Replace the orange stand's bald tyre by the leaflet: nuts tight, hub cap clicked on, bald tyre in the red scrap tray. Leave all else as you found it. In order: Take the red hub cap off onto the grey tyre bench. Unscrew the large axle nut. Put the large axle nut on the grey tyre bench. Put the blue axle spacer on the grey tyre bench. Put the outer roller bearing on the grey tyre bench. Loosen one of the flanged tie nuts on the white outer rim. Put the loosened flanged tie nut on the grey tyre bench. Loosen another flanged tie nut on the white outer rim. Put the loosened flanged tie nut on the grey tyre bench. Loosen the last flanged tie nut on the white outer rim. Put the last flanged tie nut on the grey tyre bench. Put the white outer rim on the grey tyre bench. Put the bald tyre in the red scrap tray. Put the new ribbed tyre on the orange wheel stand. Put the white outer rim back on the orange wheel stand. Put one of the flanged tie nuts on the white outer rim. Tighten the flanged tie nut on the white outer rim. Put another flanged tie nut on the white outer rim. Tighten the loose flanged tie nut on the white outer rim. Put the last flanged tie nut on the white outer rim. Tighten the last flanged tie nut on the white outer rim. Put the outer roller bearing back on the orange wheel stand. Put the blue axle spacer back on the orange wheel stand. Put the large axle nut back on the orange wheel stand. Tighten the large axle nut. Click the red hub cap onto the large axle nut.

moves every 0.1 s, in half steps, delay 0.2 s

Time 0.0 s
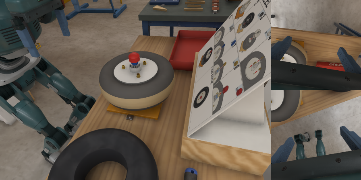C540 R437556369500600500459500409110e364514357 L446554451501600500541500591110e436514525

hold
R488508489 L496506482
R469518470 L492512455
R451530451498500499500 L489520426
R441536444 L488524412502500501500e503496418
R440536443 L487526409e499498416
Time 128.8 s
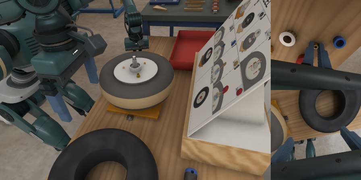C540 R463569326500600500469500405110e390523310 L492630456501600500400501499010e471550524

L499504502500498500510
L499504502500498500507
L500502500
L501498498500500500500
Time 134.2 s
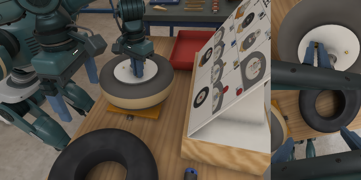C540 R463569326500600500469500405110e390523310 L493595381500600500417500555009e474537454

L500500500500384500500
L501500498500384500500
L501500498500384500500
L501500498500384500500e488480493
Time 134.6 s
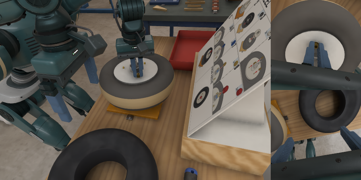C540 R463569326500600500469500405110e390523310 L492594381500600500401500486009e473535454

L503500499500384500500
L503500499500382500500
L503500499500382500500
L502500501500382500500
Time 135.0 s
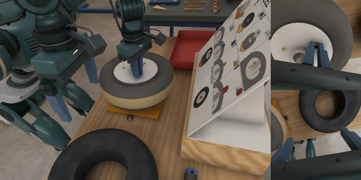C540 R463569326500600500469500405110e390523310 L492594381500600500444500417009e471531453

L502500501500384500500
L502500501500384500500e482478491
L502500501500384500500
L502500501500384500500
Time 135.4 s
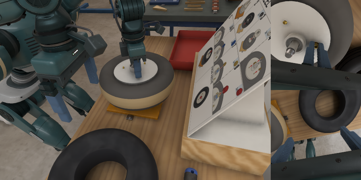C540 R463569326500600500469500405110e390523310 L492594381500600499524499403009e468528452

L502500501500384500500e494492494
L502500501502384501500
L502500501502390501510
L501500503500430500509
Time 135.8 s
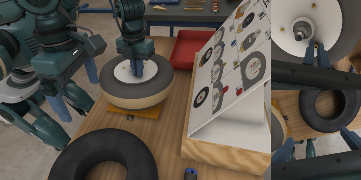C540 R463569326500600500469500405110e390523310 L492594381500600499593500462009e465524450

L499500502500478500500
L500500500500520500500
L501500498500548500500
L500500500500578500500
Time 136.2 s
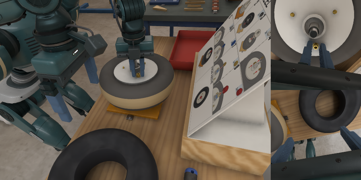C540 R463569326500600500469500405110e390523310 L492594381500600500599499486018e464523449

L500500500500602500500
L500500500500614500500
L500500500501616498500
L500500500501616498500
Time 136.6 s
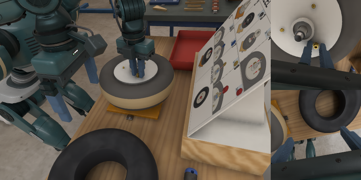C540 R463569326500600500469500405110e390523310 L492594381500600500569500428018e467526451

L498500499500616500500
L500500500500616500500
L500502500500616500500
L500500500500618500500e509514505
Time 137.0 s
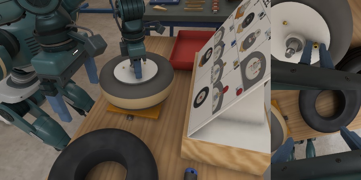C540 R463569326500600500469500405110e390523310 L492594381501600500493500400018e470530453

L502500501500616500500
L500500500500616500500
L500502500500616500500
L500500500500616500500
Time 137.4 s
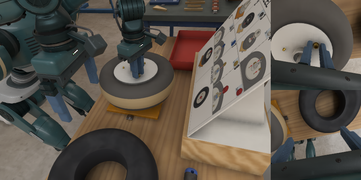C540 R463569326500600500469500405110e390523310 L492594381500600500421500438018e472534454

L500500500500616500500
L500500500500616500500e504510502
L500500500500618500500
L500500500500618500500
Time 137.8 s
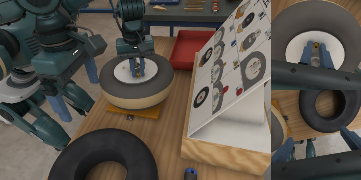C540 R463569326500600500469500405110e390523310 L493594381500600500401500517018e474537454

L500500500500616500500
L500500500500616500500
L498500499500616500500
L500500500500616500500
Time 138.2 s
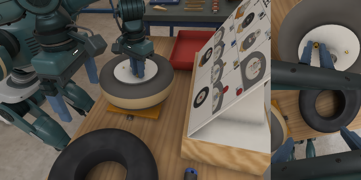C540 R463569326500600500469500405110e390523310 L493594381500600500447500585018e475540454

L500500500500616500500e502504501
L500500500500616500500
L500500500500610500482
L500502500500570500500
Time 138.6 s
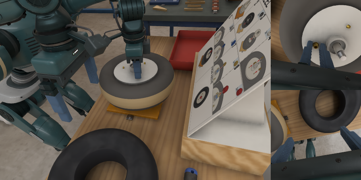C540 R463569326500600500469500405110e390523310 L493594381500600500527500596018e476542455

L500500500500528500500
hold
hold
L500500500500454500500
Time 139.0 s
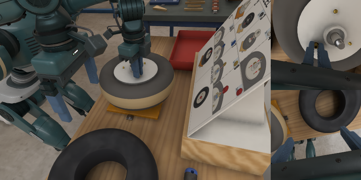C540 R463569326500600500469500405110e390523310 L493594381500600500556500583010e476543455

L500500500500408500500
L500500500500386500500
L500500500500384500500
L500500500500384500500
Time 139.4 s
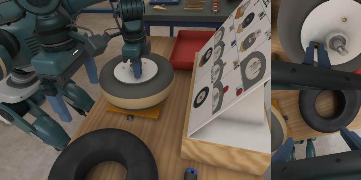C540 R463569326500600500469500405110e390523310 L493594381500600500517500598009e476542455

L500500500500384500500
L500500500500382500500e494482499
L500500500500382500500
L500500500500384500500
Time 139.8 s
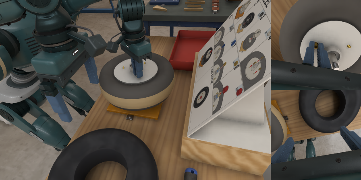C540 R463569326500600500469500405110e390523310 L493594381500600500439500579009e475540454

L500500500500384500500
L500500500500384500500
L500500500500384500500
L500500500500384500500e490480497
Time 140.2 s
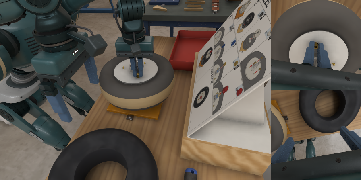C540 R463569326500600500469500405110e390523310 L492594381500600500400500507009e474537454

L500500500500382500500
L500500500500384500500
L500500500500384500500
L500500500500384500500
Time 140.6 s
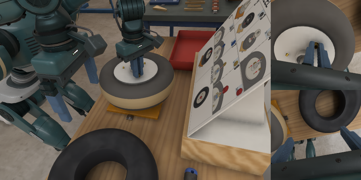C540 R463569326500600500469500405110e390523310 L492594381500600500435500424009e472533453

L500500500500384500500
L500500500500382500500
L502500501500382500500e484478492
L502500501500384500500
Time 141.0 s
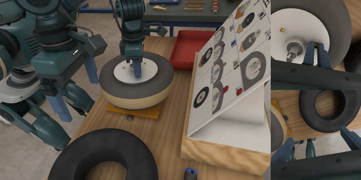C540 R463569326500600500469500405110e390523310 L492594381501600500513500401009e470529452

L502500501500384500500
L502500501500384500500
L502500501500392500510
L502500501500430500509
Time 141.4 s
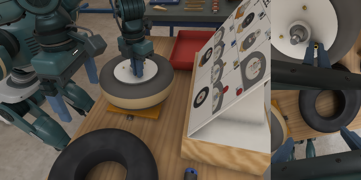C540 R463569326500600500469500405110e390523310 L492594381500600499576499435009e467526451

L500500500500478500500
L498500499500520500500
L498500499500548500500
L500500500500578500500
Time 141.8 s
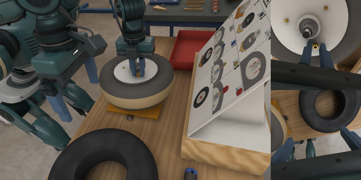C540 R463569326500600500469500405110e390523310 L492594381501600499594499465018e466524450

L502500501501602498500
L500500500500614500500
L500500500500618500500
L500500500500618500500e509512505
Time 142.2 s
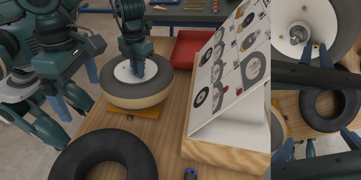C540 R463569326500600500469500405110e390523310 L492594381500600500552499415018e469528452

L500500500500616500500
L498500499500616500500
L500500500500616500500
L500500500500616500500
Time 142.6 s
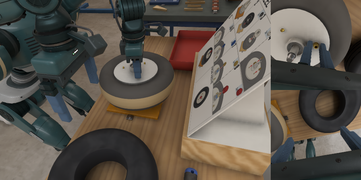C540 R463569326500600500469500405110e390523310 L492594381500600500482500402018e470530453

L500500500500616500500
L500502500500616500500
L500500500500616500500
L500500500500618500500
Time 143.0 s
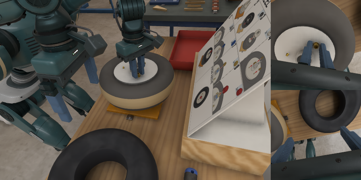C540 R463569326500600500469500405110e390523310 L493594381500600500415500447018e473534453

L500500500498618499500e505508503
L500502500500616500500
L500500500500616500500
L500500500500616500500
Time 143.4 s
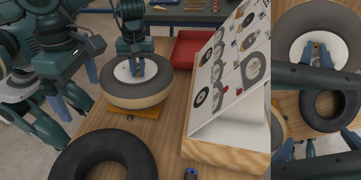C540 R463569326500600500469500405110e390523310 L493594381501600500408501538018e474538454

L500500500500616500500
L500500500500616500500
L500500500500616500500
L500500500500616500500
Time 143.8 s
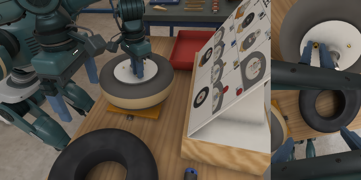C540 R463569326500600500469500405110e390523310 L493594381500600500466500594018e475541455

L500500500500616500500e502506501
L500500500500616500500
L500500500500608500482
L500500500500570500500
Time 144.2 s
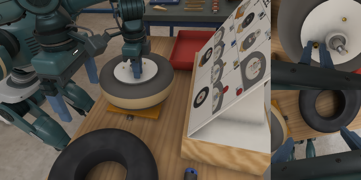C540 R463569326500600500469500405110e390523310 L493594381500600500538500593018e476543455

L500500500500530500500
hold
hold
hold
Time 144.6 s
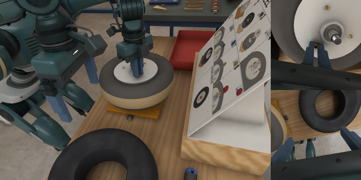C540 R463569326500600500469500405110e390523310 L493594381500600500573500569010e476544455

hold
L500500500500452500500
L500500500500406500500
L500500500500386500500
L500500500500386500500
L500500500500384500500e494482499
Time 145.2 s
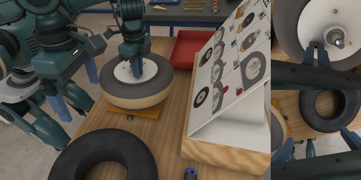C540 R463569326500600500469500405110e390523310 L493594381500600500547500588010e476543455

L500500500500382500500
L500500500500384500500
L500500500500384500500
L500500500500384500500
